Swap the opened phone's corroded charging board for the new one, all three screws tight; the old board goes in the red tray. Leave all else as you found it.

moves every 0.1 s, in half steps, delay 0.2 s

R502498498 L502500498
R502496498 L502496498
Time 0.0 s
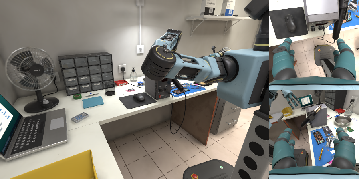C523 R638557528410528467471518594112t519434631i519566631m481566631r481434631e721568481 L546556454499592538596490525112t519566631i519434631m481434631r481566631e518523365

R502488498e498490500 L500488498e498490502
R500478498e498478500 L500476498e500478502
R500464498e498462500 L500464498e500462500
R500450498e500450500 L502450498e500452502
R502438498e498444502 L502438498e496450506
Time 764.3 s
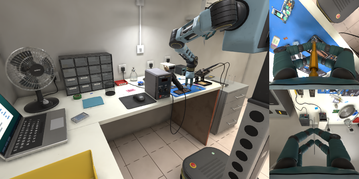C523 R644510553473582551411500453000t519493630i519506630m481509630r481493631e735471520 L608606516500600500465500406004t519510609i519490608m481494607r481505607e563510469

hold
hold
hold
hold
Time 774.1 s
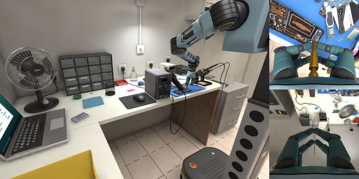C523 R644510553473582551411500453000t519493630i519506630m481509630r481493631e735471520 L611605517500600500542500591004t519510609i519490609m481494608r481506608e563518465

L495502522500346500500
L489502521500346500500
L485502517500346500500
L481502513500346500500
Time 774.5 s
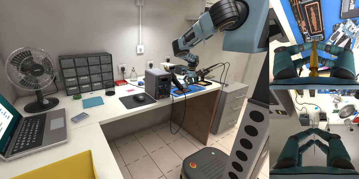C523 R644510553473582551411500453000t519493630i519506630m481509630r481493631e735471520 L611605521500600500461500592004t519510609i519490609m481494608r481506608e567522465

L477502510500346500500
L474502506500346500500
L474502502500346500500
L478502497500372500500
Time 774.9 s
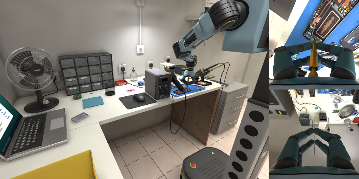C523 R644510553473582551412500453000t519493630i519506630m481509630r481493631e735471520 L608605524500600500403500523004t519510609i519490609m481494608r481506608e568525463

L486502495500416500500
L492502495
hold
hold
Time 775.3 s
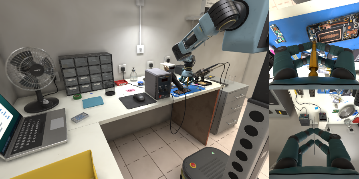C523 R644510553473582551412500453000t519493630i519506630m481509630r481493631e735471520 L606605524500600500405500469004t519510609i519490609m481494608r481506608e568527461

hold
L506502498500544500500
L514502497500592500500
L522502497500630500500i500509493m500506495r500494495
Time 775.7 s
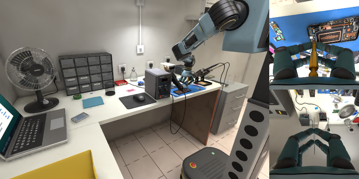C523 R644510553473582551411500453000t519493630i519506630m481509630r481493631e735471520 L606605524500600500404500470004t519510609i519490609m481494608r481506608e568526461

L524502492502646500500
L523502486502650500500
L519502483502652500500r500494496
L517502477500654500500
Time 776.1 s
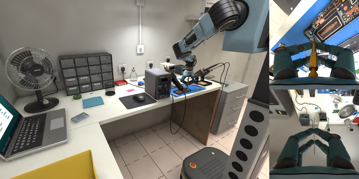C523 R644510553473582551411500453000t519493630i519506630m481509630r481493631e735471520 L609605524500600500405500532004t519510609i519490609m481494607r481505607e569525463

L512502475500654500500
L506502474500654500500
L502502472500652500500
L496502470500652500500
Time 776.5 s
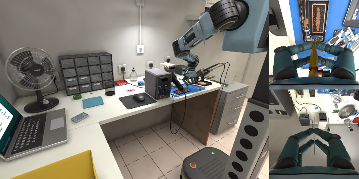C523 R644510553473582551412500453000t519493630i519506630m481509630r481493631e735471520 L612605520500600500470500595004t519510609i519490609m481494607r481505607e567522464

L490502473500652500500
L486502475500654500500
L482502477500654500500
L479502481500654500500
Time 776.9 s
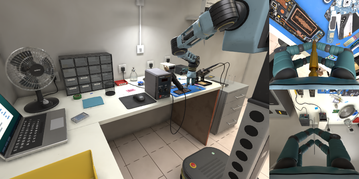C523 R644510553473582551412500453000t519493630i519506630m481509630r481493631e735471520 L611605516500600500550500587004t519510609i519490609m481494607r481505607e563519465

L475502486498652500500
L473502492498652500500
L472502496498652500500
L474502502500654500500
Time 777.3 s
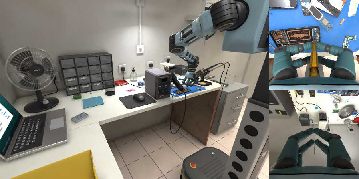C523 R644510553473582551412500453000t519493630i519506630m481509630r481493631e735471520 L608605514500600500598500521004t519510609i519490609m481494607r481505607e560515465

L474502506500654500500
L477502512500654500500
L481502515500652500500
L485502519500652500500
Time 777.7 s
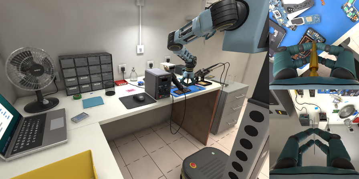C523 R644510553473582551411500453000t519493630i519506630m481509630r481493631e735471520 L604605515500600500587500450004t519510609i519490609m481494607r481505607e559512466

L489502521500652500500
L495502522500654500500
L499502522500646500500
L501502516500608502500
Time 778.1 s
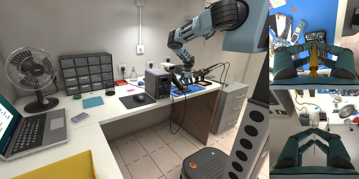C523 R644510553473582551411500453000t519493630i519506630m481509630r481493631e735471520 L602605519501600500512500401004t519510609i519490609m481494607r481505607e560510468

hold
hold
hold
L500502498500502500500
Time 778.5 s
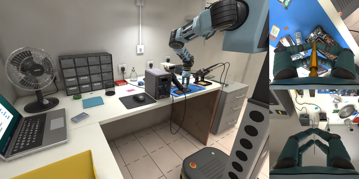C523 R644510553473582551411500453000t519493630i519506630m481509630r481493631e735471520 L602605521500600500466500406004t519510609i519490609m481494607r481505607e562510469

hold
hold
hold
L500498498
hold
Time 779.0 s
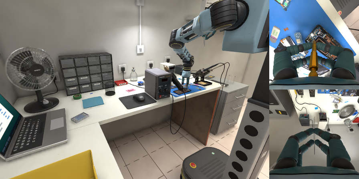C523 R644510553473582551412500453000t519493630i519506630m481509630r481493631e735471520 L602605521500600500465500406004t519510609i519490609m481494607r481505607e563510469

hold
hold
L500502496t500496498i500506497m500504498r500496498
L498504496502498500500t500499500i500501500m500501500r500499500
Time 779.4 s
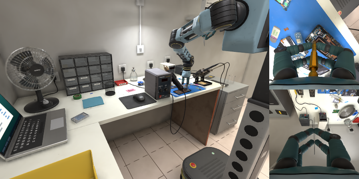C523 R644510553473582551411500453000t519493630i519506630m481509630r481493631e735471520 L602605521500600500465500406004t519510609i519490609m481494607r481505607e563510469

L498504494500496500500t500502500i500498500m500498500r500502500
L498504494500488500500t500504499i500496499m500496499r500504499
L497504488500452500500t500504499i500496499m500495499r500505499
L497502482500408500500t500503500m500497500r500503500
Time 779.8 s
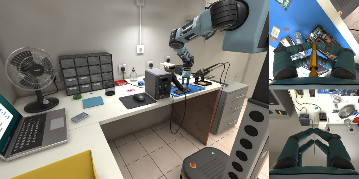C523 R644510553473582551411500453000t519493630i519506630m481509630r481493631e735471520 L602605521500600500466500406007t519512609i519488610m481493608r481507608e562510469

L498502476500372500500t500501500i500499500m500496500r500504500
L502502472500356500500m500497501r500504501
L504502472500350500500m500497501
L510502473500348500500m500498501
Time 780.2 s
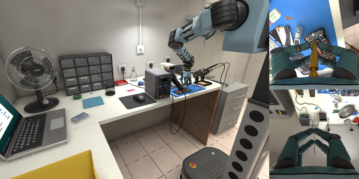C523 R644510553473582551412500453000t519493630i519506630m481509630r481493631e735471520 L602605518500600500523500403013t519515609i519485609m481488608r481512608e560510468

L515502477500346500500r500501501
L519502481500346500500m500499501r500501501
L523502486498348500500
L525502490498348500500
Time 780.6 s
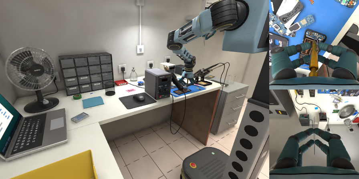C523 R644510553473582551412500453000t519493630i519506630m481509630r481493631e735471520 L604605515501600500582500442013t519515609i519485609m481486608r481514608e558511466

L526502496498348500500
L524502500500348500500
L522502507500348500500
L521504511500346500500
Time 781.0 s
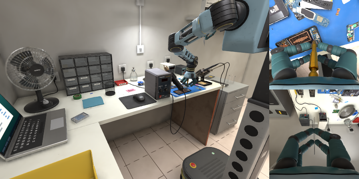C523 R644510553473582551411500453000t519493630i519506630m481509630r481493631e735471520 L608605514501600500595500531013t519515609i519485609m481486609r481514609e560516465

L517502517500346500500
L513502517500346500500
L507502522500348500500
L501502522500348500500
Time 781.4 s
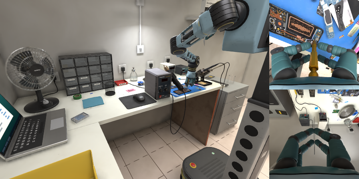C523 R644510553473582551411500453000t519493630i519506630m481509630r481493631e735471520 L611605516500600500550500586013t519515609i519485609m481486609r481514609e563518465

L497502522500348500500
L493502522500346500500
L487504519500346500500
L483502517500348500500
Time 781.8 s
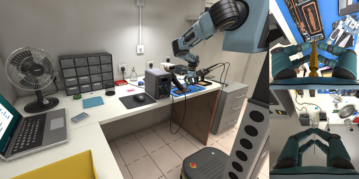C523 R644510553473582551411500453000t519493630i519506630m481509630r481493631e735471520 L611605520500600500471500596013t519515609i519485609m481486609r481514609e567521464

L479502511500348500500
L474502508500348500500
L472504504502346500500
L472504500502354500500
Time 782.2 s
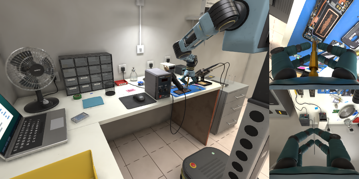C523 R644510553473582551412500453000t519493630i519506630m481509630r481493631e735471520 L609605523500600500410500543013t519515609i519485609m481486609r481514609e569524464

L480502497502392500500
hold
L494502496500474500500
hold
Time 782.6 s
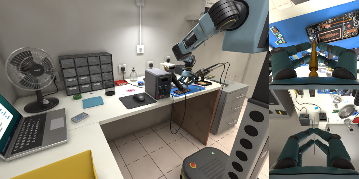C523 R644510553473582551412500453000t519493630i519506630m481509630r481493631e735471520 L606605524500600500404500473013t519515609i519485609m481486609r481514609e568526461

hold
hold
Lt500495500i500505500m500505500r500495500
L498502496500502500500
L500502498500504500500i500505500m500505500r500495500
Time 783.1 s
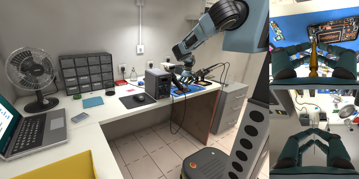C523 R644510553473582551411500453000t519493630i519506630m481509630r481493631e735471520 L605605524500600500406500466013t519515609i519485609m481486609r481514609e568527461

Lt500501500i500500499m500505500r500495500
L500504498500504500500t500501500i500499500m500505500r500495500
L500504496502512500500m500505500r500495500
L506502498502548500500t500497499i500504498m500502498r500498498
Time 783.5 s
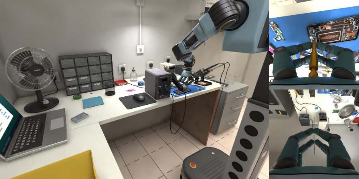C523 R644510553473582551412500453000t519493630i519506630m481509630r481493631e735471520 L605605524500600500405500468007t519512609i519488609m481492609r481508609e568527461

L514502497502592500500t500495497i500508495m500504495r500496495
L520502497500626500500t500494496i500510493m500507493r500493493
L522502493500644500500i500509494r500494494
L521502487500650500500t500494496i500509494r500494495
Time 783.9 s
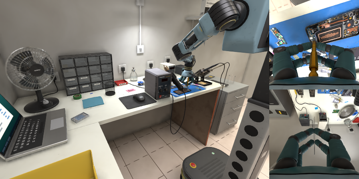C523 R644510553473582551411500453000t519493630i519506630m481509630r481493631e735471520 L607605524500600500400500496005t519511609i519489609m481494608r481506608e568525462

L519502483502652500500r500494496
L517502479502652500500
L512502475500652500500t500495497
L508502473500652500500
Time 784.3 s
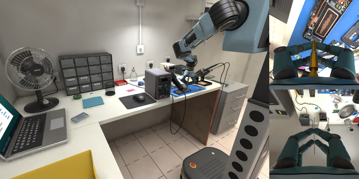C523 R644510553473582551411500453000t519493630i519506630m481509630r481493631e735471520 L610605522500600500428500569004t519510608i519490609m481495607r481506607e568523464

L502502472500652500500
L496502472500654500500
L492502472500654500500
L486502475500652500500
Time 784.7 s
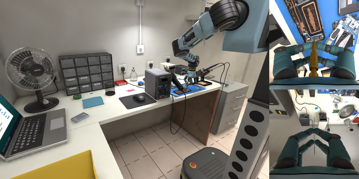C523 R644510553473582551412500453000t519493630i519506630m481509630r481493631e735471520 L612605519500600500502500600004t519510608i519490609m481495607r481506607e565520465

L482502477500652500500
L479502481498652500500
L475502486498652500500
L475502490498652500500
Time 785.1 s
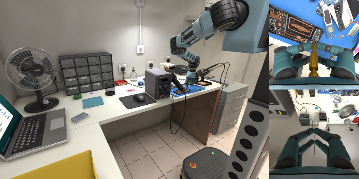C523 R644510553473582551412500453000t519493630i519506630m481509630r481493631e735471520 L610605515500600501575500566004t519510608i519490609m481495607r481506607e562517465

L474502496500652498500
L474502500500652500500
L474502506500652500500
L477502512498652500500
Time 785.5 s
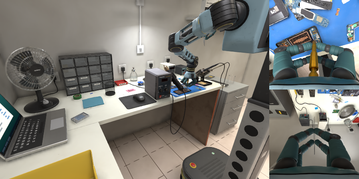C523 R644510553473582551412500453000t519493630i519506630m481509630r481493631e735471520 L606605514500600501599500489004t519510608i519490609m481495607r481506607e559513466

L479502515498652500500
L485504519498652500500
L489504521500652500500
L493502522500652500500
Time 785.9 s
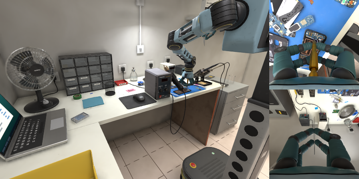C523 R644510553473582551411500453000t519493630i519506630m481509630r481493631e735471520 L603605516500600500559500420004t519510608i519490609m481495607r481506607e559511467

L497502520500646500500
L501502514500608500500
L501504508
hold
